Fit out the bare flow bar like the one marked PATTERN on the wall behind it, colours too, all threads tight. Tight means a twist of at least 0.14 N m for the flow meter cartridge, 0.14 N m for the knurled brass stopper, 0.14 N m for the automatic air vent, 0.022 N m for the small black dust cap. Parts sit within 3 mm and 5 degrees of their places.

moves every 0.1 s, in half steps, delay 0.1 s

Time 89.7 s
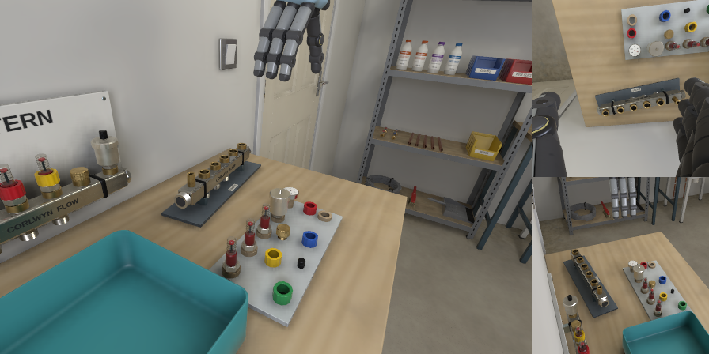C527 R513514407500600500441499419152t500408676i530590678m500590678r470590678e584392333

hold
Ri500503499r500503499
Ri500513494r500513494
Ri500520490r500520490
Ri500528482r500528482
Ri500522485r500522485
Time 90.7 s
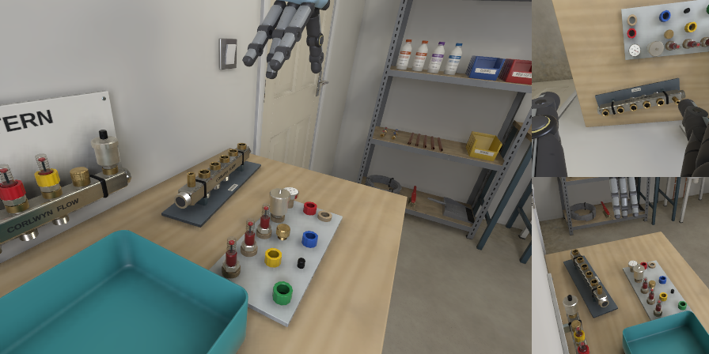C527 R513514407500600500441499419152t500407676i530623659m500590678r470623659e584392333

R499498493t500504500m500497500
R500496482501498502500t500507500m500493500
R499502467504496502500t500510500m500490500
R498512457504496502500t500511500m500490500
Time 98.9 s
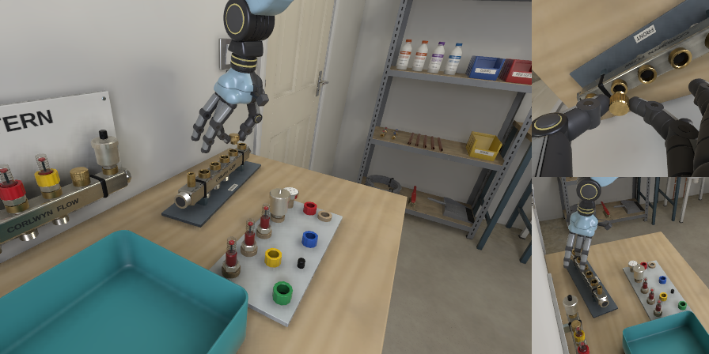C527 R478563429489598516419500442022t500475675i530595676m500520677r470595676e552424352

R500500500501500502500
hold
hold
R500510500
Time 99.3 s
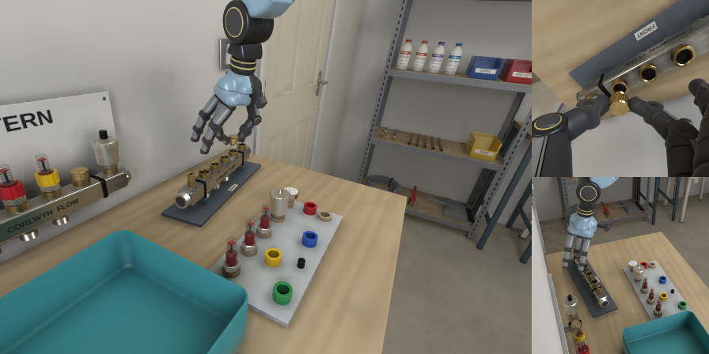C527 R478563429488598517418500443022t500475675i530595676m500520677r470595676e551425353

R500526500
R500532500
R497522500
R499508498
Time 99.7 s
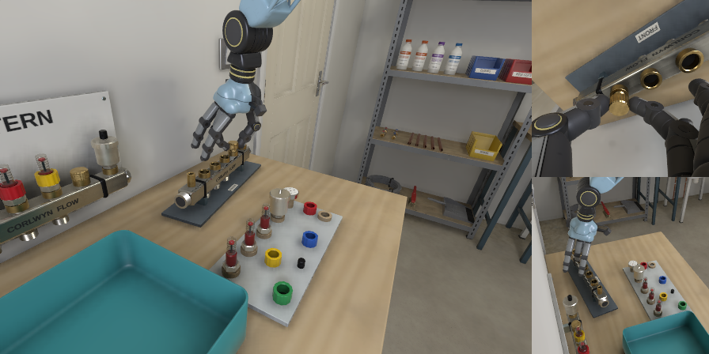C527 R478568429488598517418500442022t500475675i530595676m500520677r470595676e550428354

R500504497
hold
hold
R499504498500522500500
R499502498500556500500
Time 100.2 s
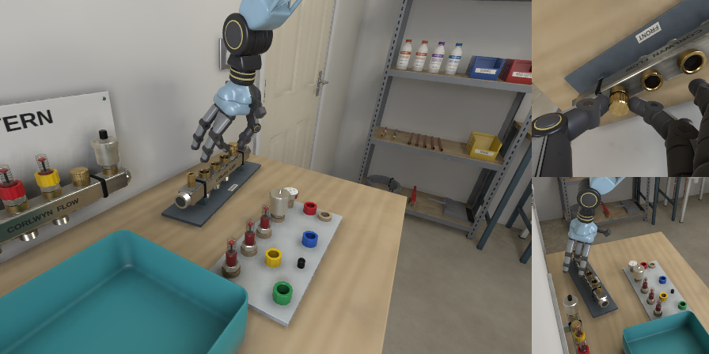C527 R478569429488598517418500443022t500475675i530595676m500520677r470595676e550428354

R496502498500580500500e430516441
R496502498500590500500
R497502500500594500500
R496502501502596499500
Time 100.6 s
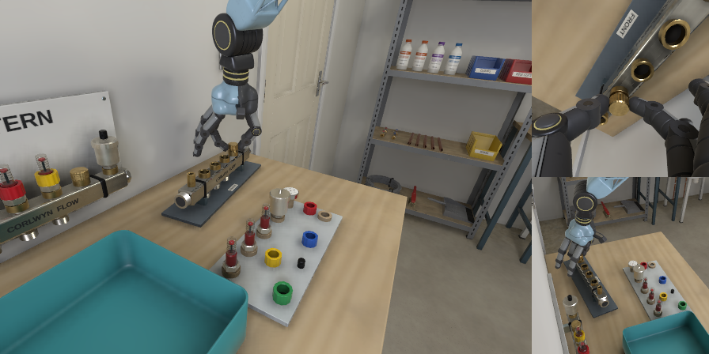C527 R478569430497598520401499488022t500475675i530595676m500520677r470595676e538431345

R496502501502596499500
R497500503502598499500
R497500503500598500500
R497500503500600500500
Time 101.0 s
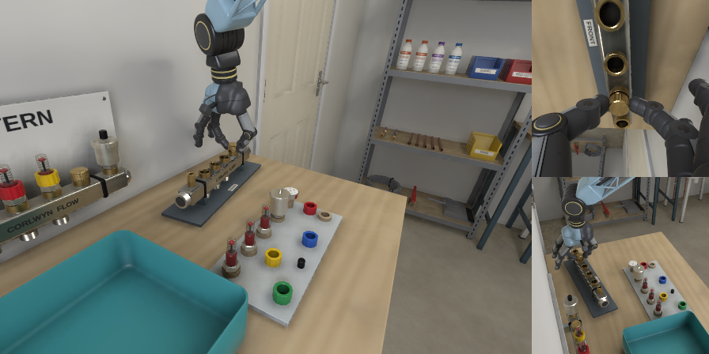C527 R478569430511598517416500554022t500475675i530595676m500520677r470595676e527440338

R500500503500600500500
R500500503500600500500
R500500503500596500500
R498500501500564500500
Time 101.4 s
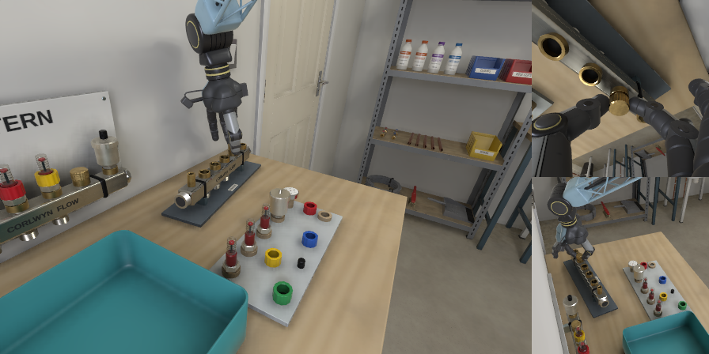C527 R478569430520598505473500596022t500475675i530595676m500520677r470595676e521452339

R500500500500526500500
hold
hold
Rt500508498m500489497
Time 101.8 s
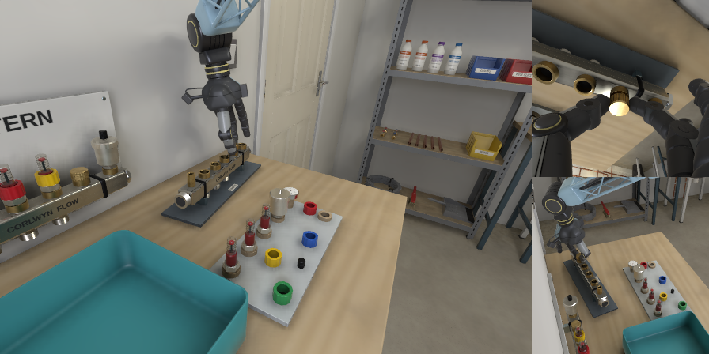C527 R478569430521598499502500600022t500475675i530595676m500520677r470595676e520456341

Rt500501500m500499500
Rt500499500m500501500
R499500498500500500500
Rt500499499m500500499
Rt500499500
Rt500495500i500502499m500504499r500502499
hold
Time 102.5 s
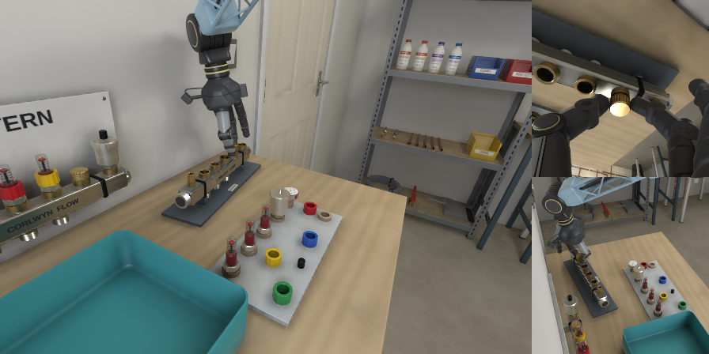C527 R477569430521598499502500600027t500473675i530595676m500523678r470595676e520456341

Rt500497500m500504500
R501500502i500512494m500504500r500513493
R503498500501500504500i500516491m500503501r500520489
R504494499500500516500t500500501i500521488r500520488
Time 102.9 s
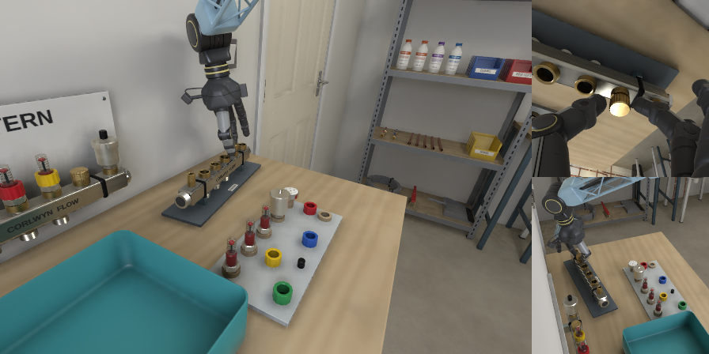C527 R477569430520598500501500600035t500470675i530602673m500528677r470602673e520456341

R506490498500500526500t500499501i500517488r500516489
R507492499501500530500i500512491r500510492
R503498497499484524500i500505495r500507494e532450507
R502498499497448513500i500503497
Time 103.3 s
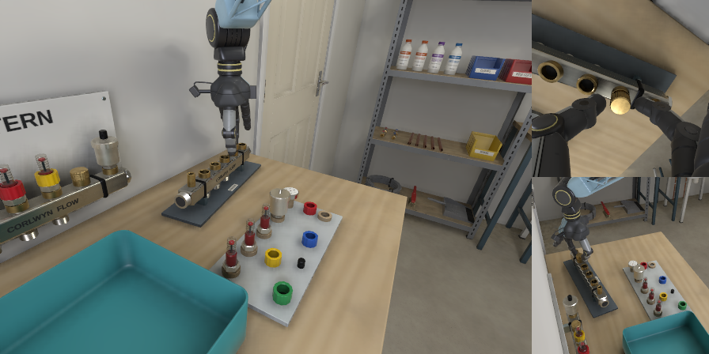C527 R478568430503600500500500600037t500469676i530619662m500529678r470622660e525446341

R501496502498420504500i500503497r500502498
R501496502500408500500i500503497
R500496500500406500500i500507494r500503497
R499496498500404500500
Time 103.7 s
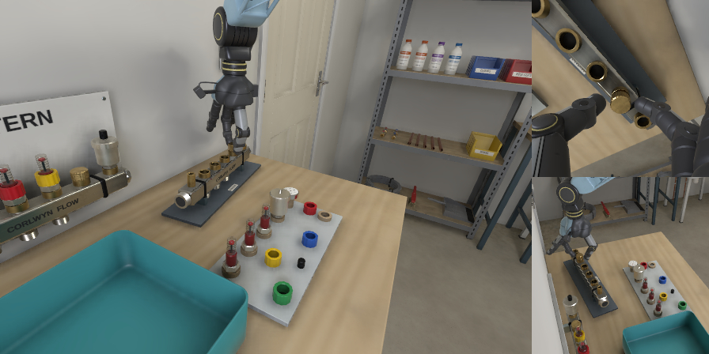C527 R478568430500600500446500584037t500469676i530617663m500529678r470622659e531440345

R500496500500404500500e525490521
R501498502499406498500
R500500500499406498500r500504496
R500498500500404500500
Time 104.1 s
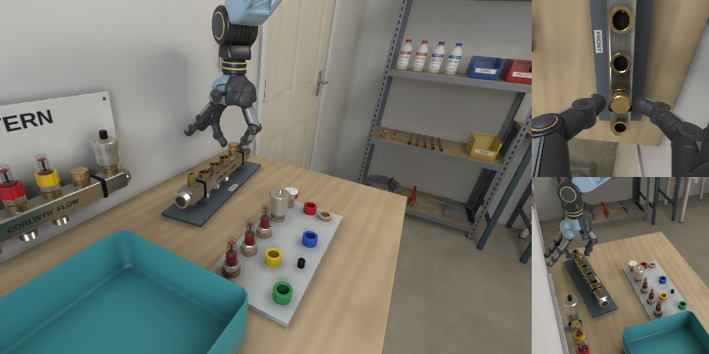C527 R478567430500600500405500531037t500469676i530624658m500529678r470622659e537438350

R502498499500402500500r500503497
R500498500500402500500r500504496
R498500501499402498500
R501500502499400498500e523502525
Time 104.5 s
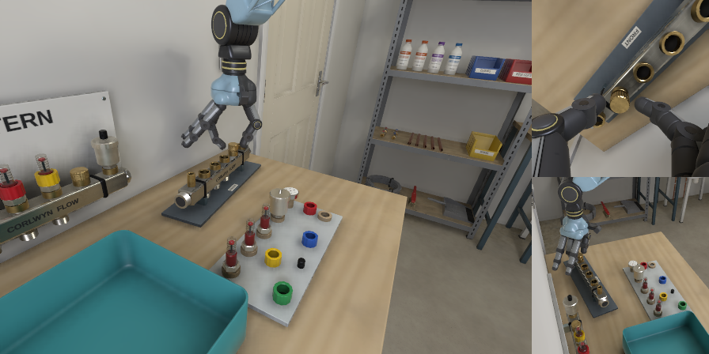C527 R478567430500600500408500461037t500469676i530624658m500529678r470622660e543437355

R500502500500400500500
R499504498500400500500
R500504500500402500500
R500504500499402498500
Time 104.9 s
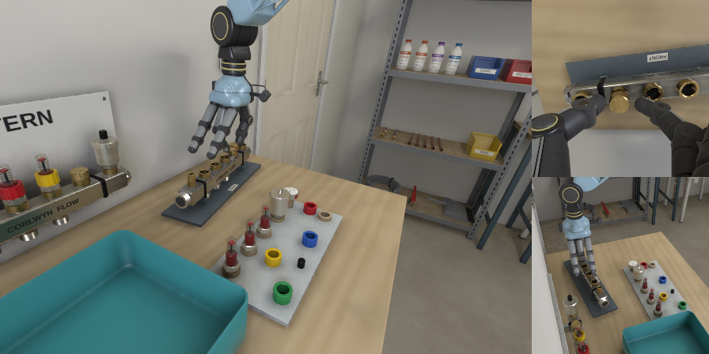C527 R478567430500600501458501409037t500469676i530624658m500529678r470622660e548438361

R500502500499402498500
R500504500498402501500
R502504499498410501500
R502502499500444500500
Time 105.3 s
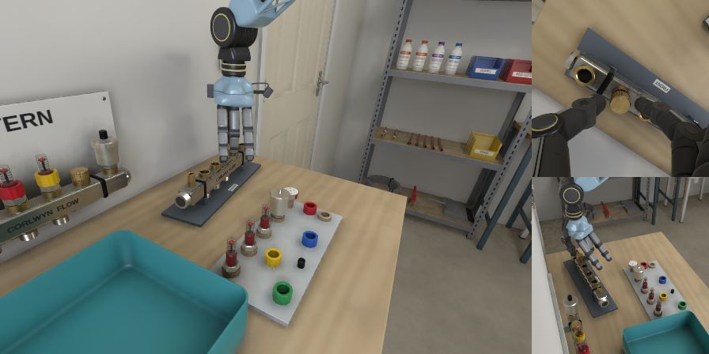C527 R478568430500600500527500404037t500469676i530624658m500529678r470622660e555439367

R499500498500480500500
R499500498500498500500
R500500500t500502500m500498500r500503497
Rt500505500m500495500
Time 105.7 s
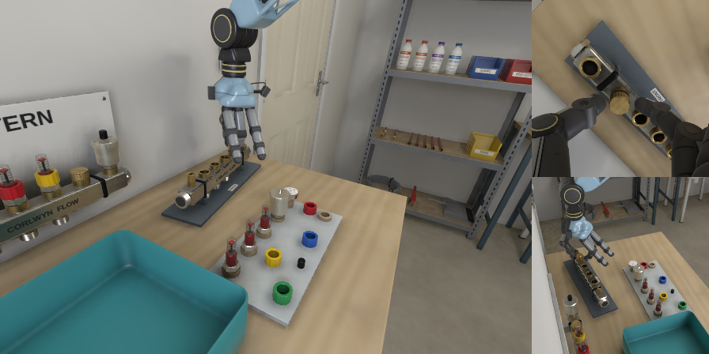C527 R478568430500600500543500410037t500469676i530624658m500529678r470622660e557440369

Rt500505500m500495500
Rt500505500m500495500
Rt500505500m500495500
Rt500505500m500495500
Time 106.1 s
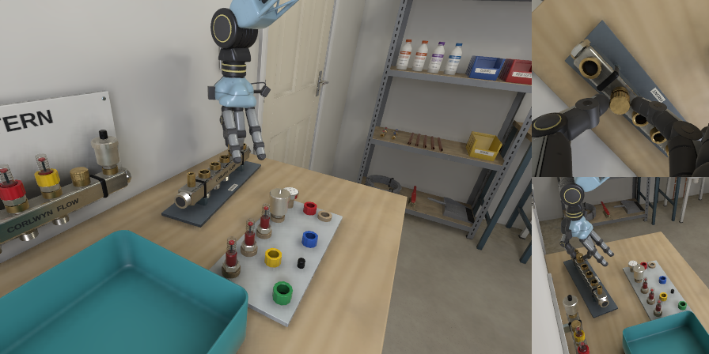C527 R478568430500600500542500409027t500473676i530624658m500524678r470621660e557440369

Rt500499500m500495500
Rt500508497i500499501m500489496r500502498
Rt500516494i500496504m500477490r500499501
Rt500523490i500492507m500468484r500495504
R500498500500506500500t500522491i500491507m500469485r500493506
R500498500500540500500t500522491i500492506m500469485r500492506
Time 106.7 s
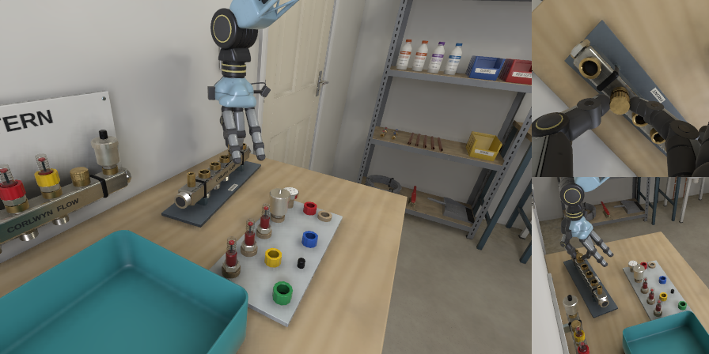C527 R478568430500600500542500409022t500476676i530621661m500520678r470619662e557440369

R500498500500576500500i500492506r500493505
R500498500500594500500i500492505r500495503e470490470
R502498499500598500500i500492505
R502498499500600500500
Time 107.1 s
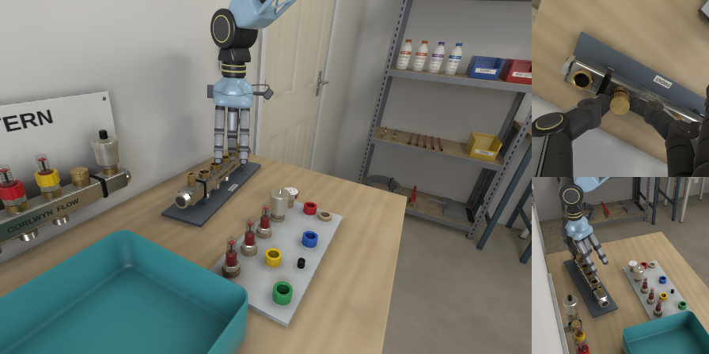C527 R478569430500600500499500400021t500476675i530611668m500520678r470607671e553439365

R502498499500600500500i500494503r500503498
R502498499502598499500i500494503
R502498499502598499500i500494503
R503498497500598500500i500494503
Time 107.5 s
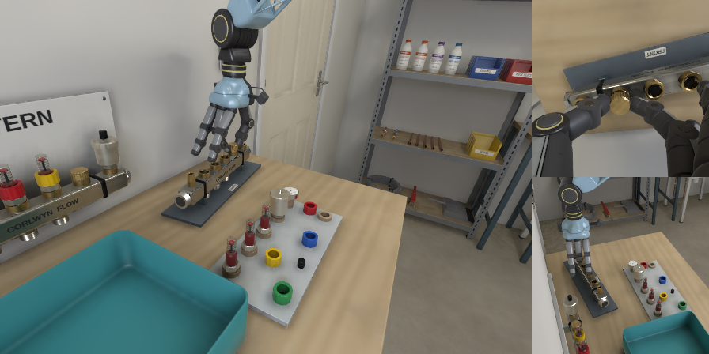C527 R478569430500600500433500426021t500476675i530602673m500520678r470603673e547439360

R503496497501598502500
R502496496500598500500i500496502
R500496497500598500500
R500496497500598500500e465506467
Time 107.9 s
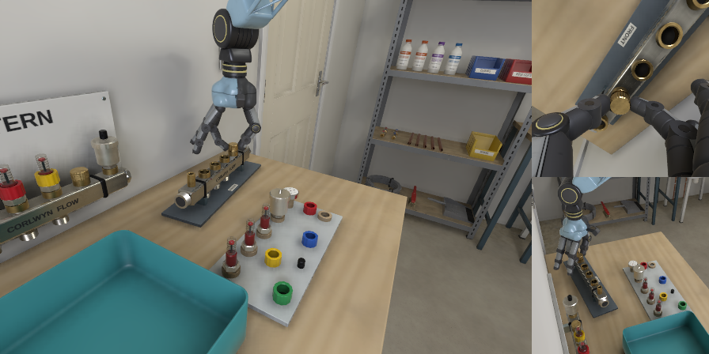C527 R478569430499600500401499488021t500476675i530597676m500521678r470604673e541438355

R500496497502598499500
R499496496502598499500
R499496496500598500500
R499496496500598500500
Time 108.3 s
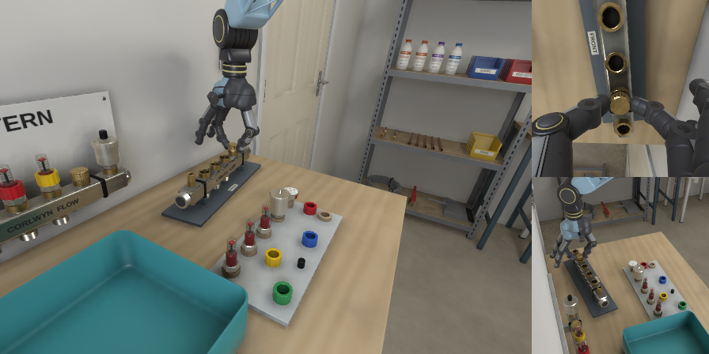C527 R478569430500600500417500556021t500476675i530596676m500521678r470604673e535440348

R497496497500598500500
R497496497500598500500
R499496498501596502500
R497496497501594502500
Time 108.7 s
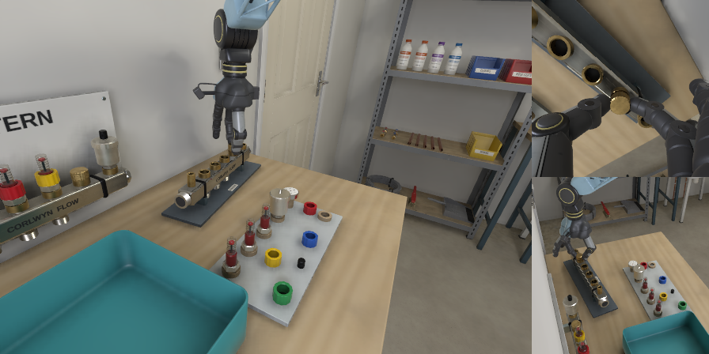C527 R478569430500600500474500597021t500476675i530596676m500521678r470604673e529442344

R497496497500594500500
R497496500500594500500e471520474
R497496500500594500500
R497496500501594502500
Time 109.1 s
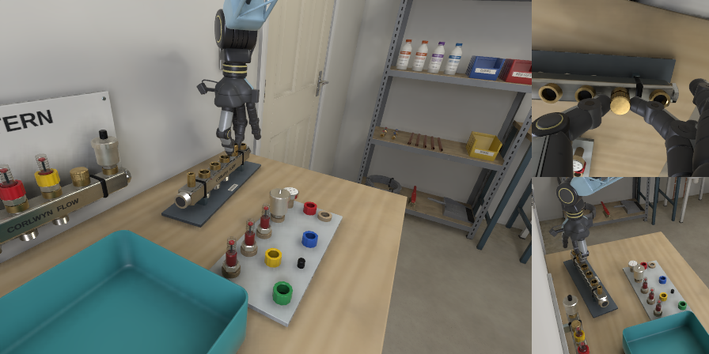C527 R478569430500600500541500591021t500476675i530596676m500521678r470604673e524445339

R497496500501594502500
R497494500500594500500
R497496500500592500500
R498496501500592500500e478522479
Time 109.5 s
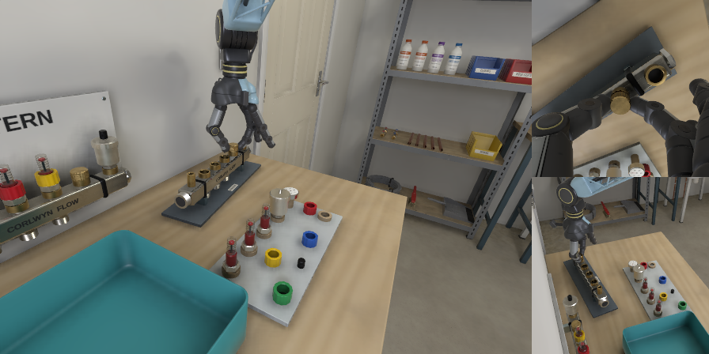C527 R478569430500600500590500545021t500476675i530596676m500521678r470604673e520449334

R498494501501592502500
R498496501500590500500e475530476
R500494503500590500500
R500494503500584500500t500516494i500499500m500475489r500503498
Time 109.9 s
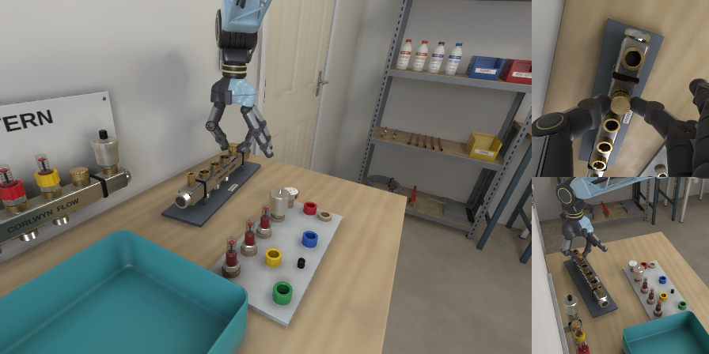C527 R478569430500600500598500480021t500477675i530596676m500521678r470604673e515454330

R501494502501554502500t500505498m500491497r500501499
Rt500499500i500501500m500499500r500501500
Ri500501500m500501500
Rt500499500r500502499
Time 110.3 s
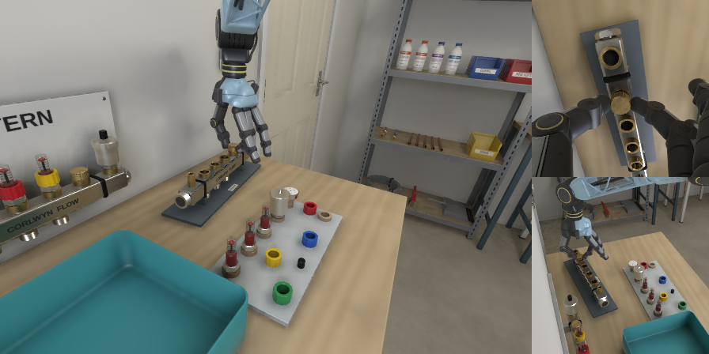C527 R478569430500600500582500443024t500476676i530595676m500522678r470602674e513457328

Rt500499500m500500499
Rt500497500i500503498m500502499r500503498
Rt500493500i500512494m500506499r500508495
Ri500517490m500506500r500514490
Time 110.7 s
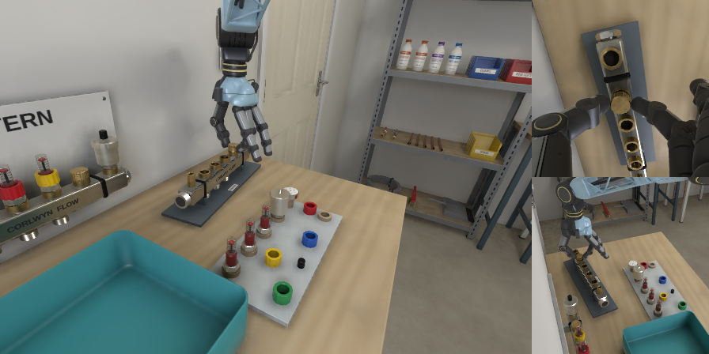C527 R478568430499600500582500443028t500473676i530597675m500525678r470605672e513456328

Rt500496500i500520487m500504500r500514489
Rt500499500i500516488r500512490
Ri500512491r500505496
Ri500507494r500505496
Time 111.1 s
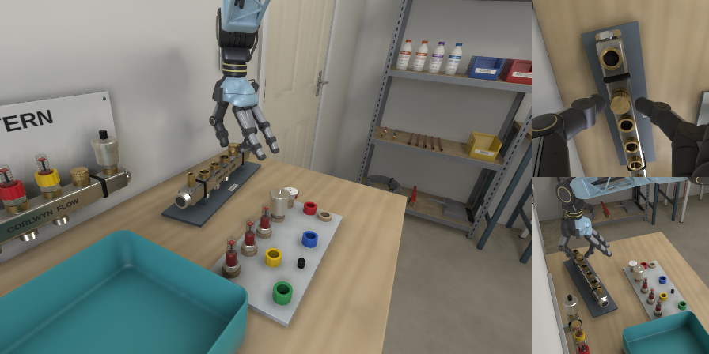C527 R478569430499600500582500443038t500468676i530619662m500529678r470617664e513456328

Rr500505496
Ri500502498r500505495
R500500500500496500500
R500500500500464500500r500504496e521474519
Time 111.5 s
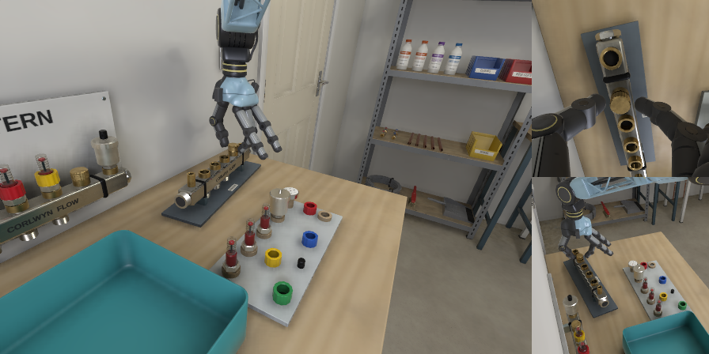C527 R478569430500600500582500443038t500468676i530624658m500529678r470621660e513456328

R500498500500430500500e539452535
R501494502500412500500r500505496
R500494500500408500500r500505496
R497498497499408498500
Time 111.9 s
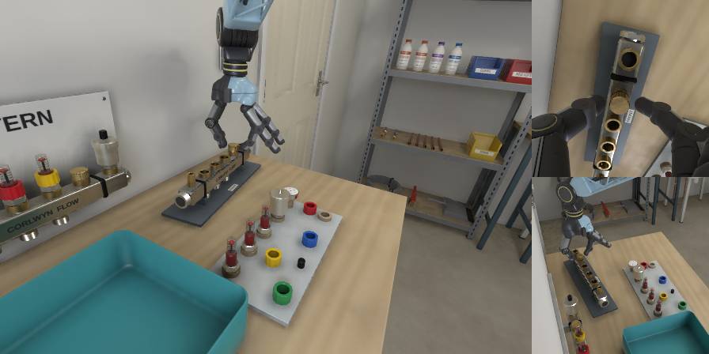C527 R478568430500600500599500489038t500468676i530624657m500529678r470623659e519450333

R500496500500408500500r500501499
R503496500500406500500r500501499
R500496500500404500500
R500498500500404500500
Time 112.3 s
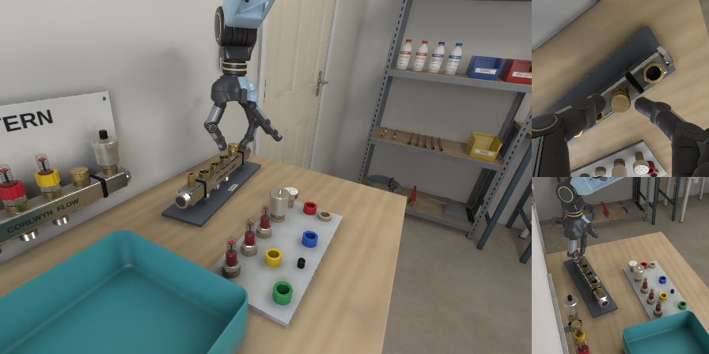C527 R478567430500600500584500555038t500468676i530624657m500529678r470623658e523445338

R501500502500406500500
R500498500500406500500
R500498500500406500500
R500500497499404498500
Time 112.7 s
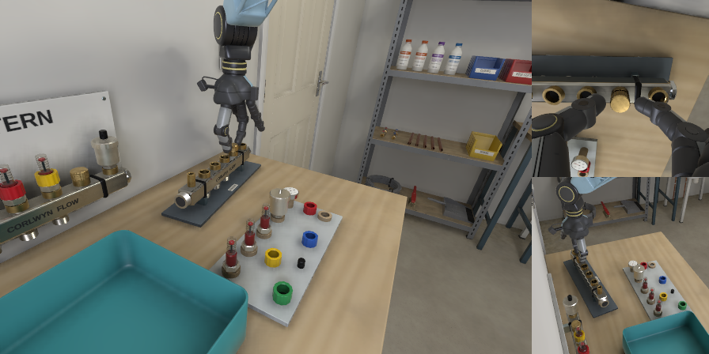C527 R478567430500600500529500596038t500468676i530624657m500529678r470623658e529442342

R503500500499404498500
R500500500500406500500
R500500500500406500500
R500500500500406500500
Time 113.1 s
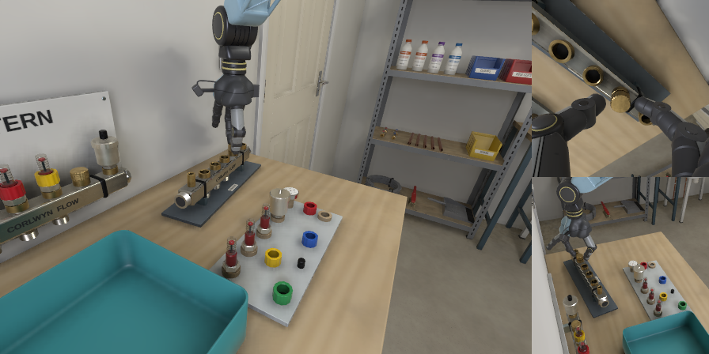C527 R478567430500600500461500592038t500468676i530624657m500529678r470623658e534439348

R500500500499404498500
R500500500499402498500e523496522
R500500500500400500500
R500500500500400500500
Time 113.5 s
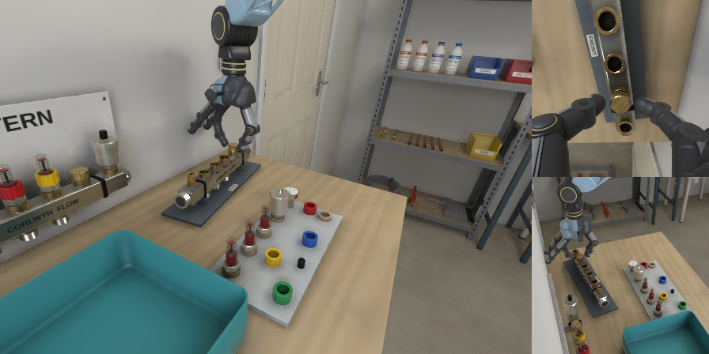C527 R478567430500600500411500545038t500468676i530624657m500529678r470623658e540438353

R500500500500400500500
R500498500499402498500
R500500500499402498500
R500500500497402500500
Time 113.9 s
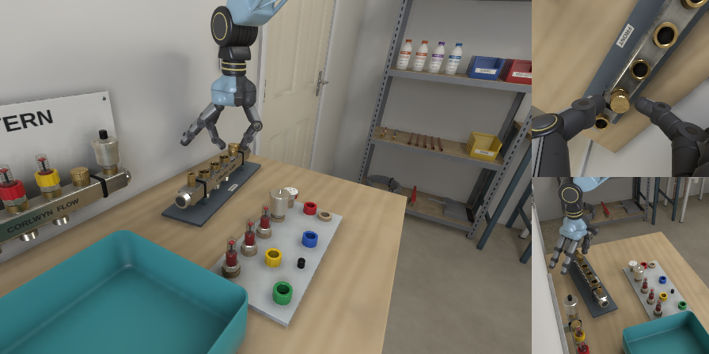C527 R478567430500600500403500474038t500468676i530624657m500529678r470623658e546437358

R500502500498400501500
R500502500500400500500
R502502499500402500500
R500502500500402500500
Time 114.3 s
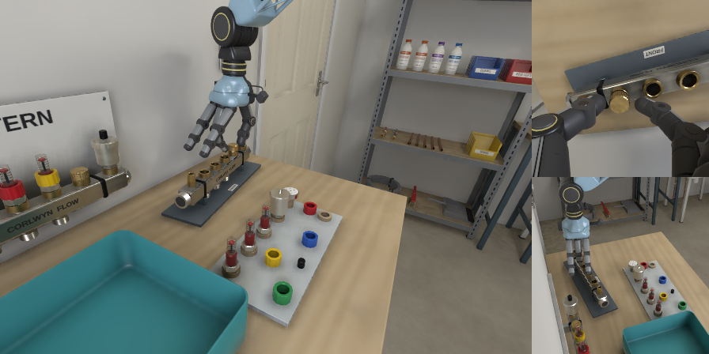C527 R478567430500600500445500417038t500468676i530624657m500529678r470623658e552438364

R500504500500404500500
R500504500500406500500
R500504500499406498500
R500502500499406498500e519514520
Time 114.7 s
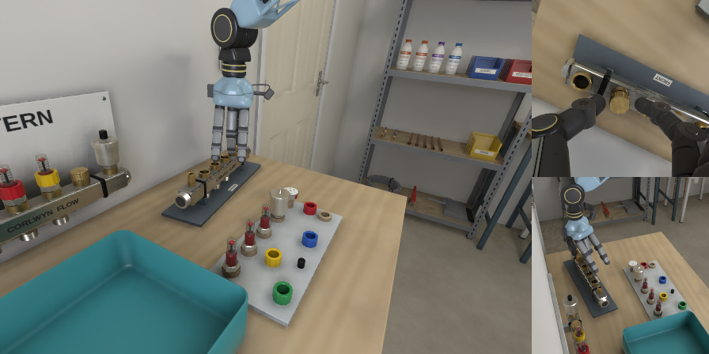C527 R478568430500600500511500401038t500468676i530624657m500529678r470623658e558440370

R500502500500432500500
R500502497500470500500
R500500500500494500500
hold
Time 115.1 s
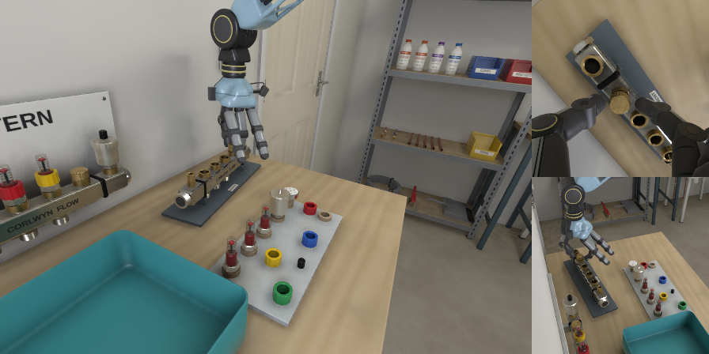C527 R478569430500600500549500413038t500468676i530624657m500529678r470623658e561442373

R500500500t500504500m500497500
Rt500505500m500496500
hold
Rt500505500m500496500
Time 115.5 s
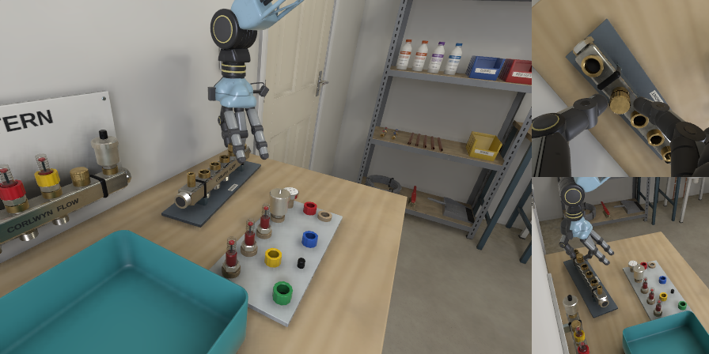C527 R478569430500600500549500413032t500472676i530624657m500527678r470623658e561442373

Rt500505500m500496500
Rm500496500
Rt500499500m500496500
Rt500502500m500499500
Rt500510496i500496503m500486495r500499501
Rt500519493i500493506m500475490r500496504
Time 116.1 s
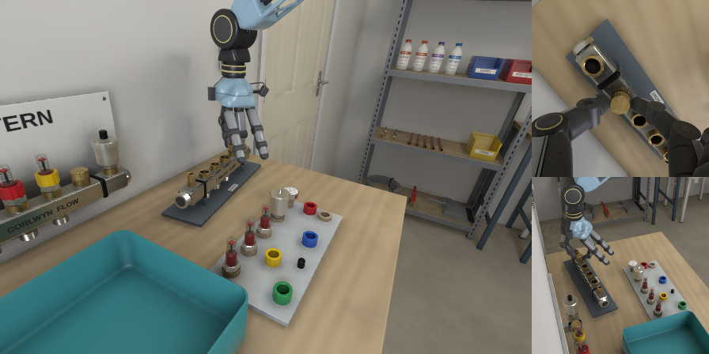C527 R478569430500600500549500413025t500474676i530624657m500523678r470623658e561442373

Rt500523491i500492506m500469486r500492507
Ri500492506r500491507
R502498499500528500500i500492506r500492506
R502498499500566500500i500492505m500469486r500492506
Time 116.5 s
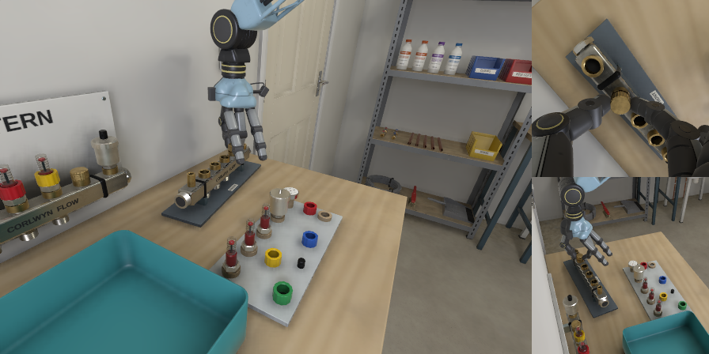C527 R478569430500600500549500413021t500477675i530616664m500521677r470616664e561443373

R502498499501590502500i500492505r500492505
R502498499501596502500i500492505
R502498499500596500500i500492505m500470486r500497502
R502498499500598500500t500522491i500492505r500495503
